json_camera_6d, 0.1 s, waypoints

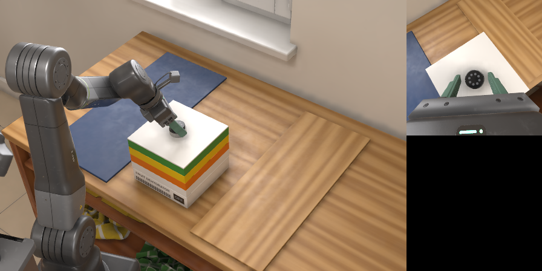R -72 -31 1736, 49 50 72, 39 61 -69, 64. Base. Camera 1352, -4 -73 -68
{"arm": {"position": [-0.072, -0.031, 1.736], "rotation": [0.780, -0.616, -0.110, 0.387, 0.613, -0.689], "gripper": 0.064}, "base": [0.000, 0.000, 0.000]}

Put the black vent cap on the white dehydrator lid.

{"arm": {"position": [-0.073, -0.045, 1.722], "rotation": [0.786, -0.609, -0.102, 0.387, 0.614, -0.688], "gripper": 0.064}, "base": [0.000, 0.000, 0.000]}
